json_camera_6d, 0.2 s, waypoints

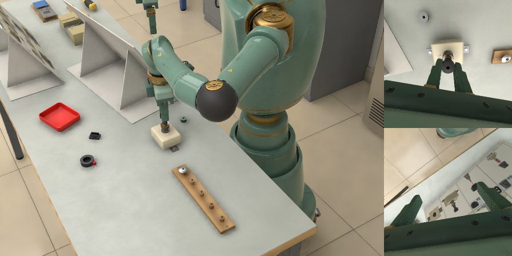R -137 -358 1728, 3 76 65, 16 64 -75, 110. L -81 -41 1490, 4 76 65, 21 63 -75, 23. Base. Camera 1032, -3 -76 -65
{"right": {"position": [-0.137, -0.358, 1.728], "rotation": [0.986, -0.132, 0.102, 0.163, 0.636, -0.755], "gripper": 0.110}, "left": {"position": [-0.081, -0.041, 1.490], "rotation": [0.977, -0.164, 0.137, 0.210, 0.631, -0.747], "gripper": 0.023}, "base": [0.000, 0.000, 0.000]}

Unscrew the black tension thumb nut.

{"right": {"position": [-0.137, -0.358, 1.728], "rotation": [0.986, -0.132, 0.102, 0.163, 0.636, -0.755], "gripper": 0.110}, "left": {"position": [-0.081, -0.041, 1.491], "rotation": [0.791, -0.419, 0.446, 0.611, 0.500, -0.614], "gripper": 0.038}, "base": [0.000, 0.000, 0.000]}
